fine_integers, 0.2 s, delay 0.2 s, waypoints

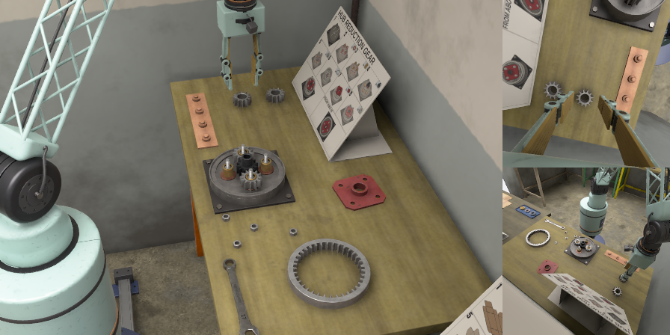R 554 -582 896, -2 1 -100, -10 100 1, 65. Camera -1043 -289 1938, 74 -15 -65, -21 -98 -1
55393,-58211,89571,1498,-31147,-162,6497

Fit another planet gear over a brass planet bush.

56387,-58192,86431,1523,-31353,-31,6493
